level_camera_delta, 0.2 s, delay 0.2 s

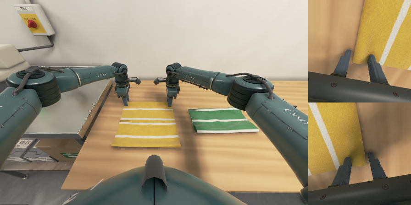R 94 446 481, -1 100 -1, 1 1 100, 36. L -169 446 485, 0 100 -3, 0 -3 -100, 36. Base. Head 0 43. Camera 1279, 0 68 73, 100 0 0

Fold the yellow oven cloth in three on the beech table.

R500503498500500500493 L500504498500500500493 B500500500
